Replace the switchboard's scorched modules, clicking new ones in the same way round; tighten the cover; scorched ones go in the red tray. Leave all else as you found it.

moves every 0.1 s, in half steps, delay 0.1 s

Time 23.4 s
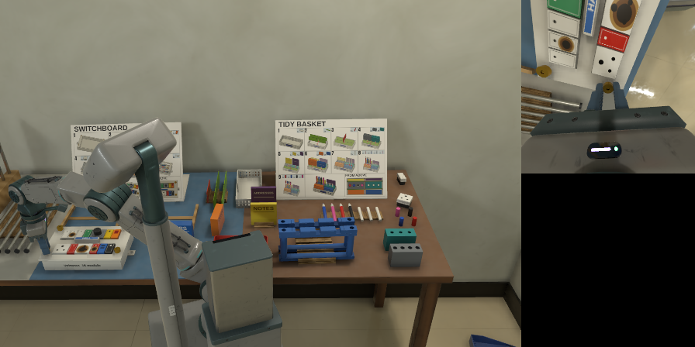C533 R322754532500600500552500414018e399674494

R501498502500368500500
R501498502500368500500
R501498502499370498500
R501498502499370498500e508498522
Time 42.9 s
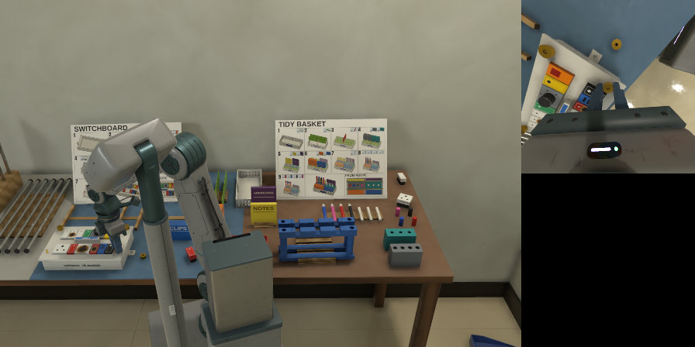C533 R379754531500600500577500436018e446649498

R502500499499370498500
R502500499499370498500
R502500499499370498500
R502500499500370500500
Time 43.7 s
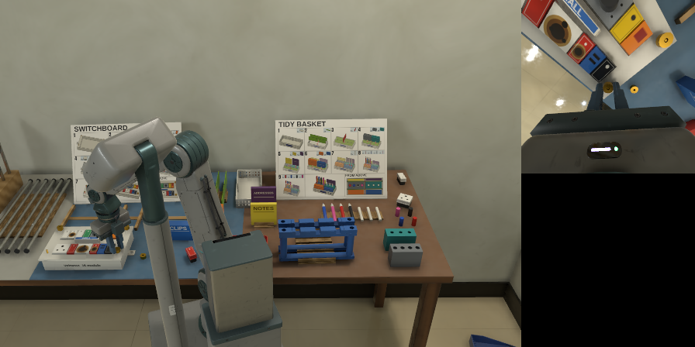C533 R379754531499600500545501589018e448649501

R503500500502370499500
R503500500500370500500
R503500500500370500500
R503500500502370499500
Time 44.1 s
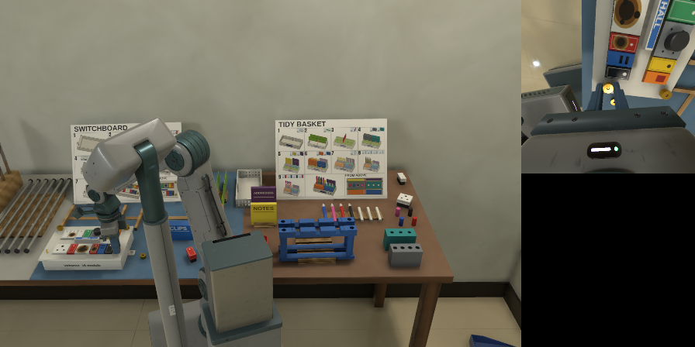C533 R379754531500600500459500591018e449649502

R503500500502370499500
R503500500502370499500
R501500502500370500500
R501500502500370500500
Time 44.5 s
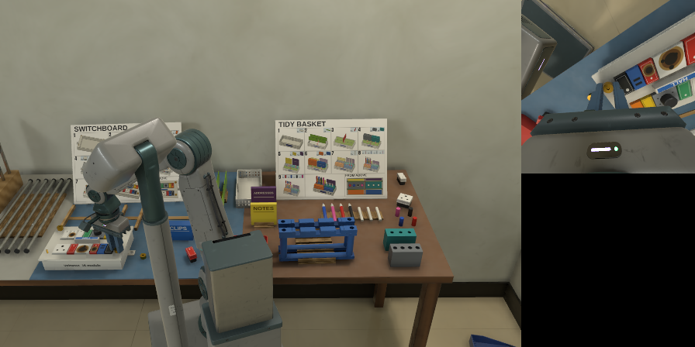C533 R379754531500600500403500525018e450649504

R501500502500372500500
R501500502500372500500
R501500502500378500500
R501500502502418499500
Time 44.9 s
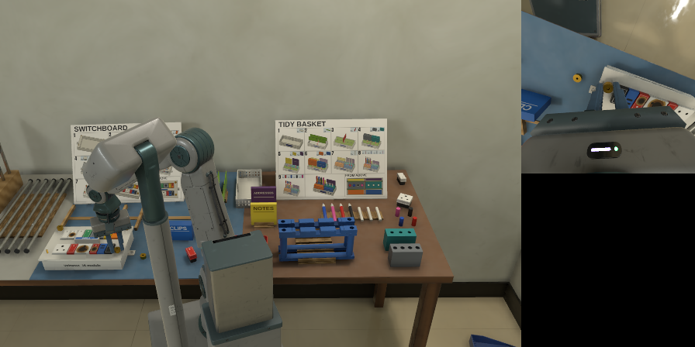C533 R379754531500600500419499441018e451650507

hold
hold
hold
R501498502500550500514
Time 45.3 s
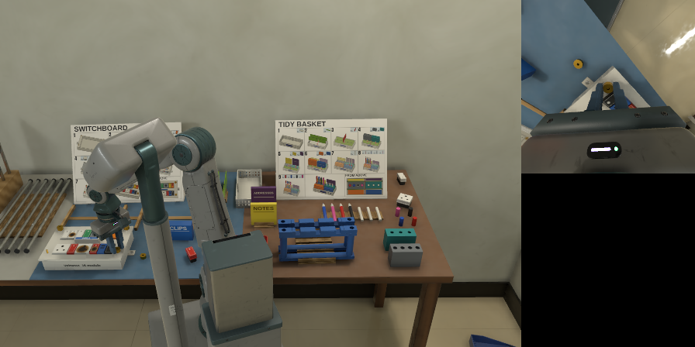C533 R379754531500600500437499423018e452650508

R501496502500600500500
R500494500502628499500
R499496498502630499500
R500498500500630500500
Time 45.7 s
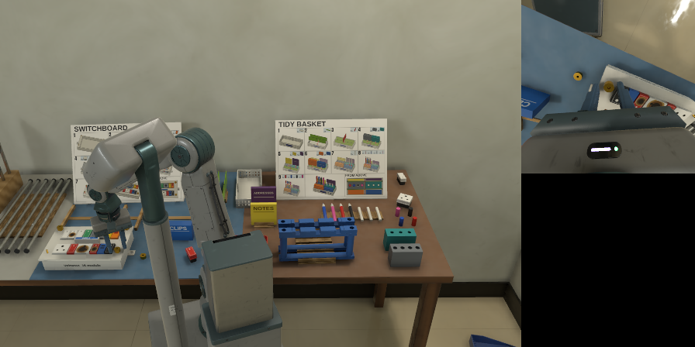C533 R379753531500600500403500477032e450649505

R500500500500630500500
R500500500500630500500
R500500500500630500500
R500500500500630500500
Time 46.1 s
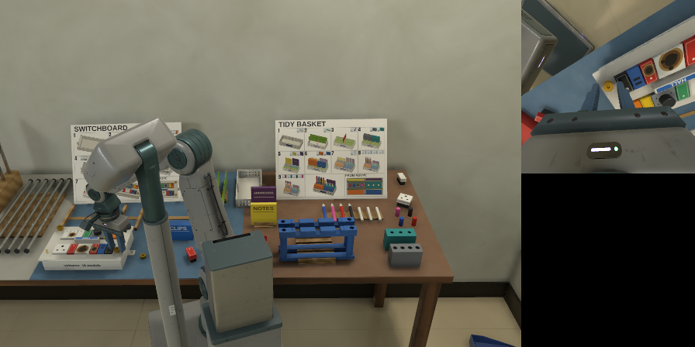C533 R379753531500600500421500562032e449649502

R500500500500630500500
R500500500500630500500
R502498499500630500500
R500500500500630500500
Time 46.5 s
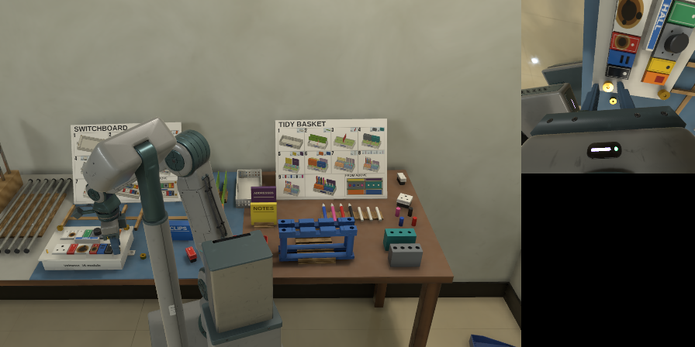C533 R379753531500600500499500600032e448649501

R500500500500630500500
R500500500500630500500
R500500500500630500500
R500500500500630500500
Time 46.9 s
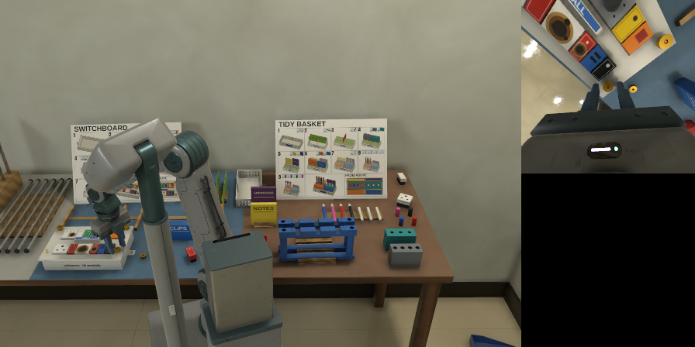C533 R379753531500600500577500563032e447649499

R500500500500630500500
R500500500500630500500
R500502500500630500500
R501504502500630500500
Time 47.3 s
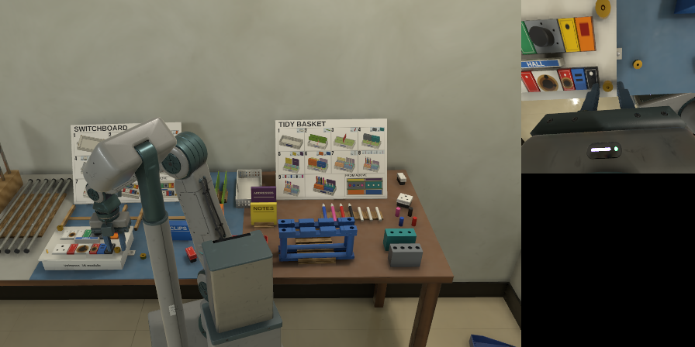C533 R379753531500600500598500479032e447649498

R500504500500630500500
R500502500500630500500
R500502500501612502468
R500500500501530502500
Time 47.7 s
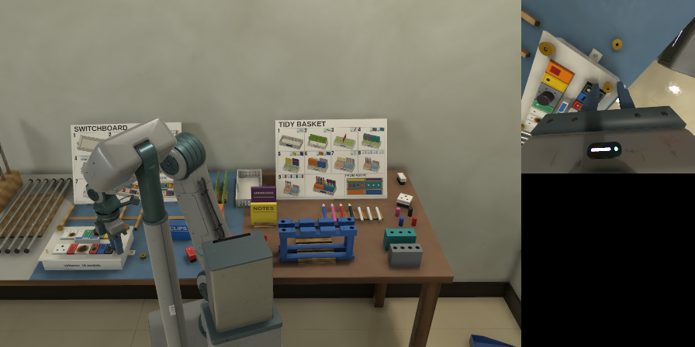C533 R379754531500600499545499411032e446649497

R500500500500438500500
R500498500500382500500
R500498500500370500500
R500498500500370500500
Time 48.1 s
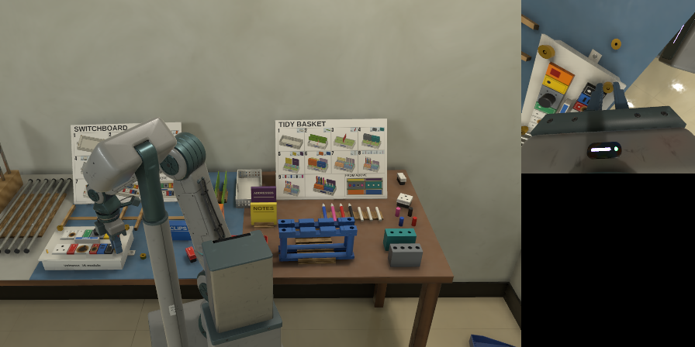C533 R379754531500600500577500436019e446649498

R502498499500370500500
R502498499502370499500
R502498499502370499500
R502498499500370500500
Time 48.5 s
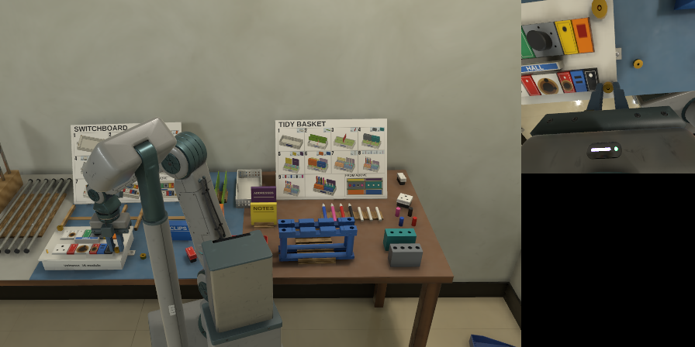C533 R379754531500600500598500519019e447649499

R502498499499370498500
R502498499499370498500
R502498499499370498500
R503498500500370500500
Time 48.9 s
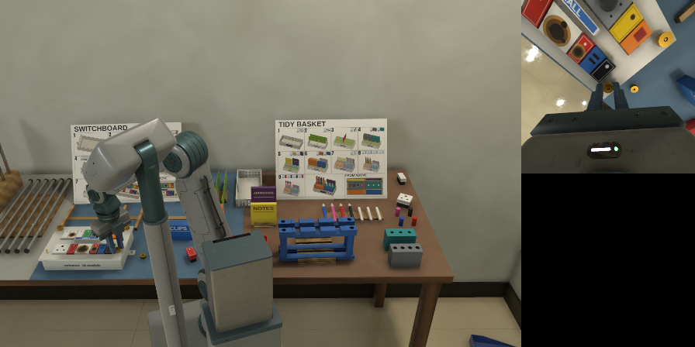C533 R379754531500600500546501589019e448649500

R503498500500370500500
R503498500502370499500
R503498500502370499500
R503498500502370499500
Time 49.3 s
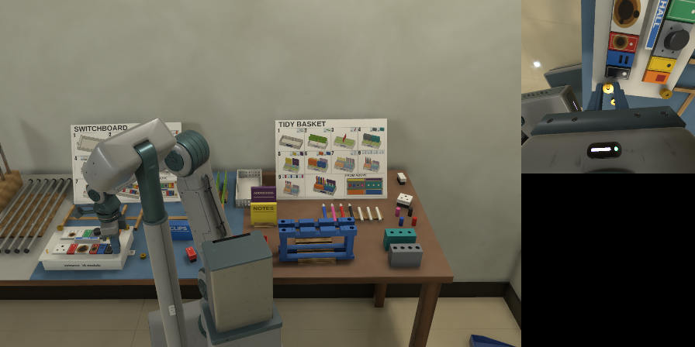C533 R379754531500600500460500591019e448649502

R503498500500370500500
R503498500500370500500
R501498502500370500500
R501498502502370499500
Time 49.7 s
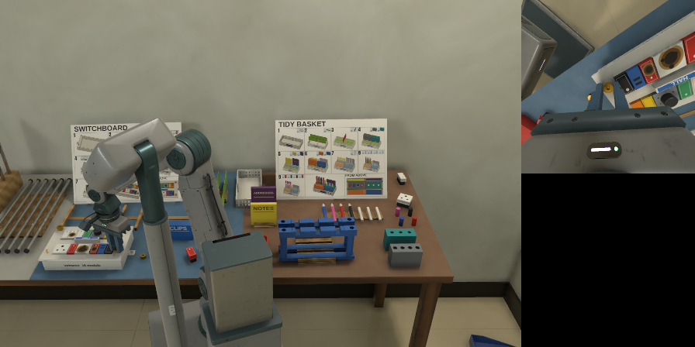C533 R379754531500600499403500526019e449649504

R501498502500370500500
R501498502500370500500
R501498502500378500500
R501498502500420500500
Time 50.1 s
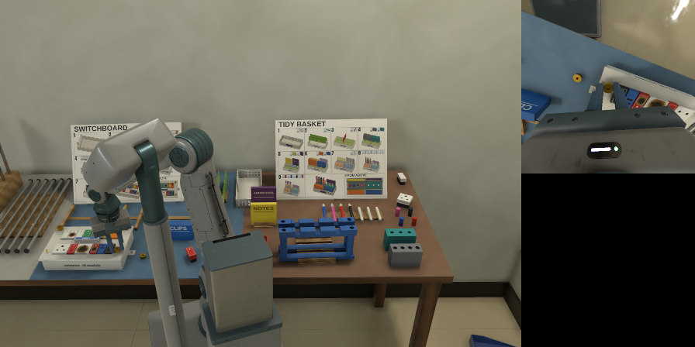C533 R379754531500600499419500441019e451650507

R501498502500466500500
hold
hold
R501496502500550500513
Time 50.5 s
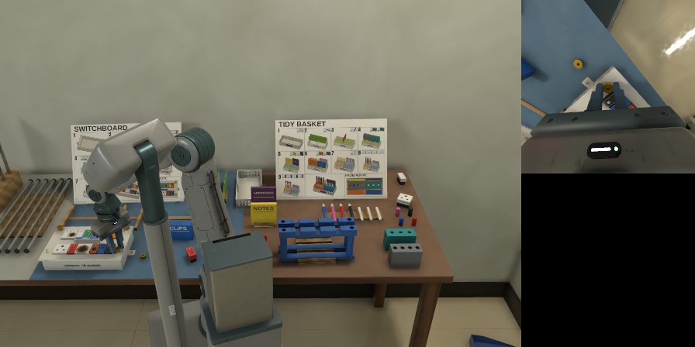C533 R379754531500600499437500423019e451650507

R501494502500600500500
R500494500500628500500
R499498498500630500500
R500500500500630500500
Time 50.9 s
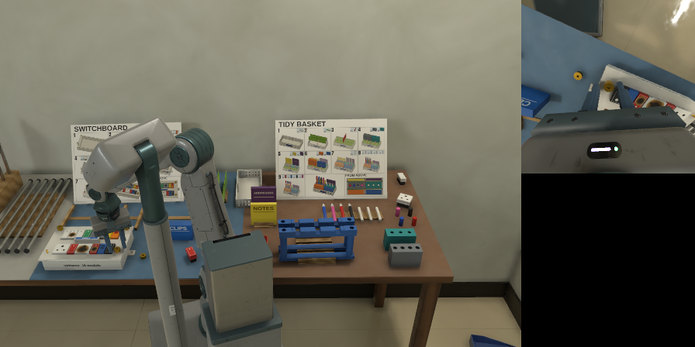C533 R379753531500600499403500477032e450649504

R502500499500630500500
R502500499500630500500
R500500500502630499500
R500500500500630500500
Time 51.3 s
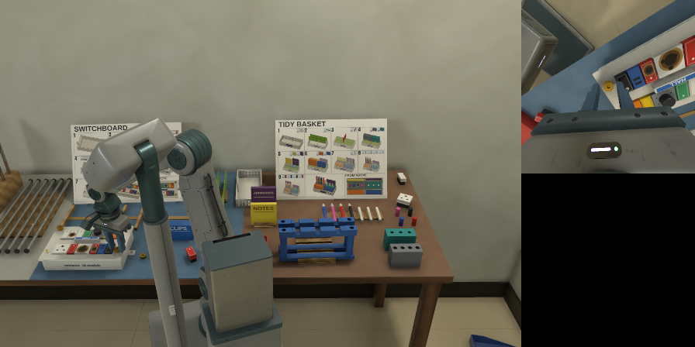C533 R379753531500600500421500561032e449649502

R500498500500630500500
R500498500500630500500
R500500500500630500500
R500500500500630500500
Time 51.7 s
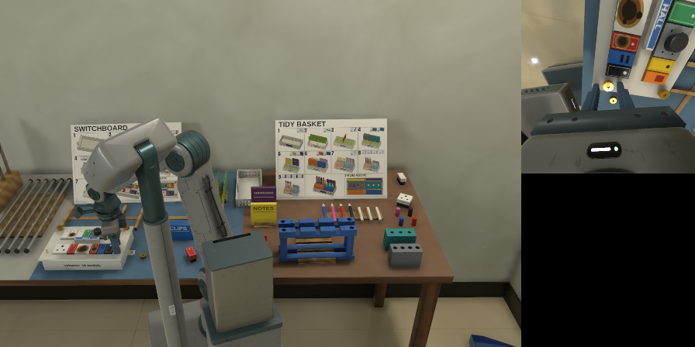C533 R379753531500600500499500600032e448649500

R500500500500630500500
R500500500500630500500
R500500500500630500500
R500500500500630500500
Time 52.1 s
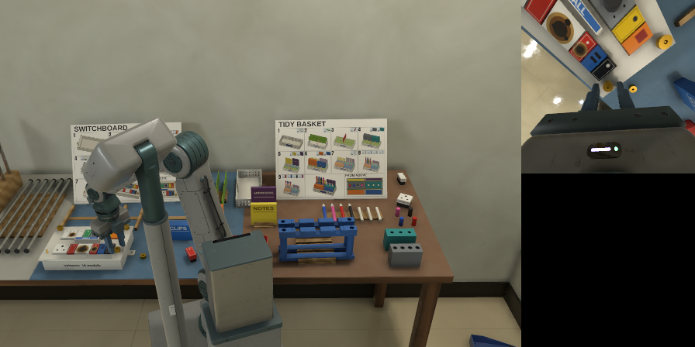C533 R379753531500600500577500563032e447649499

R500500500500630500500
R500502500500630500500
R502502499501630502500
R500504500501630502500
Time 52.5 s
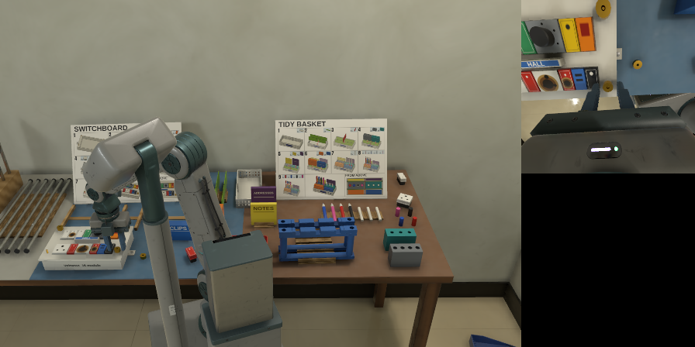C533 R379753531500600500598500479032e447649498

R500504500500630500500
R500502500500630500500
R500500500500614500468
R500500500501530502500
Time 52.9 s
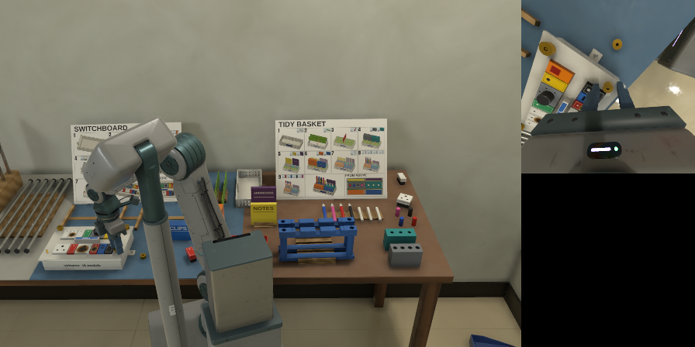C533 R379754531500600500545500411032e446649497

R500500500500438500500
R500500500500382500500
R500500500500370500500
R500500500500368500500
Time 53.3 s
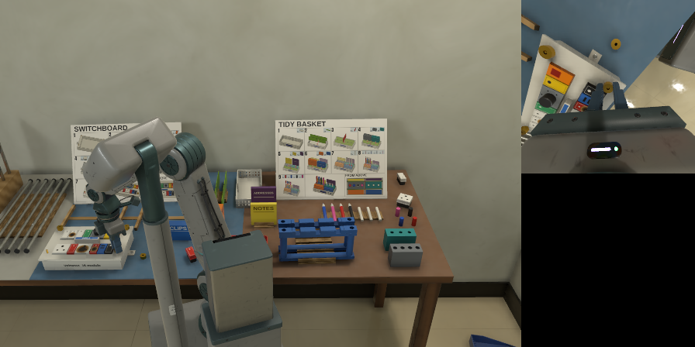C533 R379754531500600500576500435017e446649497

R502500499500370500500
R502500499500370500500
R502500499499370498500
R502500499499370498500
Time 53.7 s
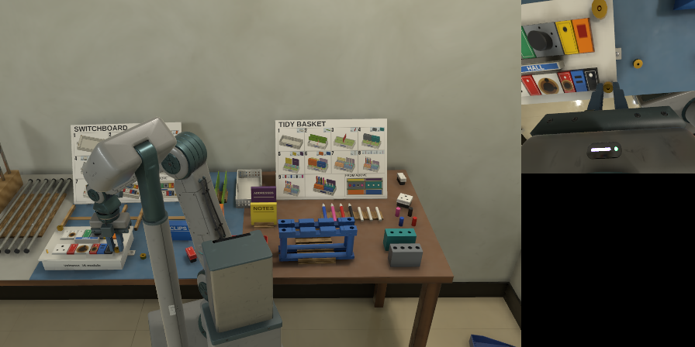C533 R379754531500600500598500520017e447649499

R502500499500370500500
R502500499502370499500
R502500499502370499500
R503500500500370497500
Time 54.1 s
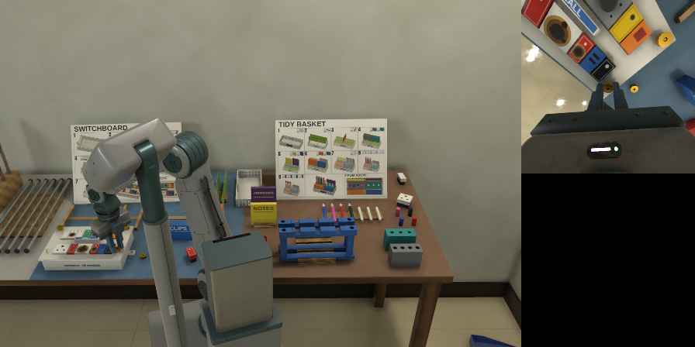C533 R379754531499600500546500589017e448649500

R503500500500370497500
R503500500502370499500
R503500500500370500500
R503500500500370500500
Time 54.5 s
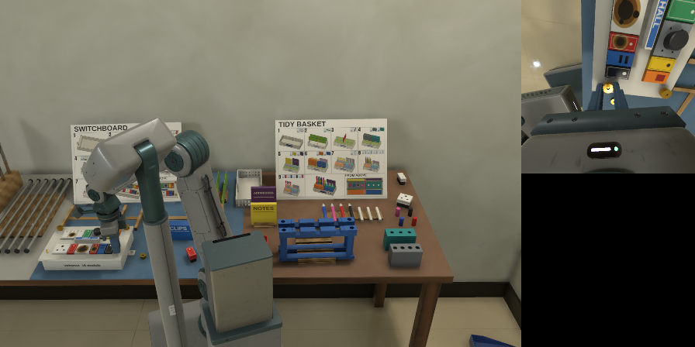C533 R379754531500600500460500592017e448649502

R503500500502370499500
R503500500502370499500
R501500502500370500500
R501500502500370500500e509504518
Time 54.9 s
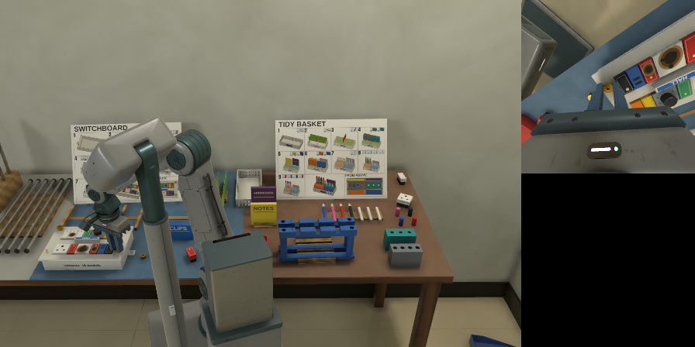C533 R379754531500600500403500526017e449649503

R501500502500370500500
R501500502500370500500
R501500502502378499500
R501500502502420499500
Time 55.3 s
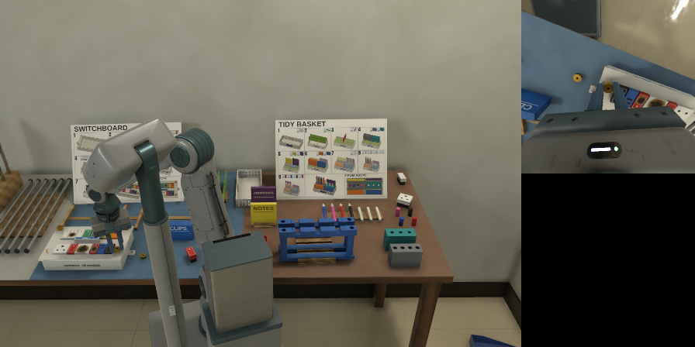C533 R379753531500600500419499441017e451650507

R501500502500466500500
hold
hold
hold
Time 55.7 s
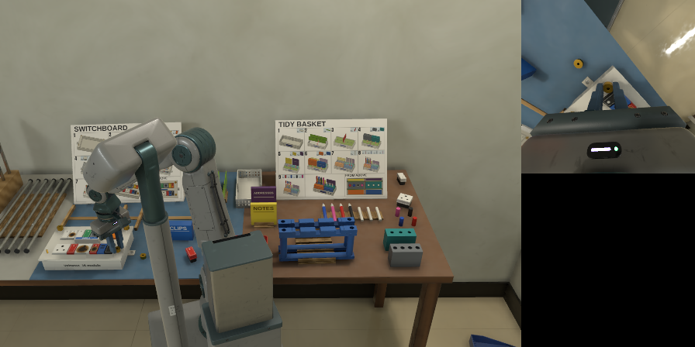C533 R379753531500600500437499422017e452650507

R501498502500550500515
R501496502500600500500
R500494500500628500500
R499496498500630500500
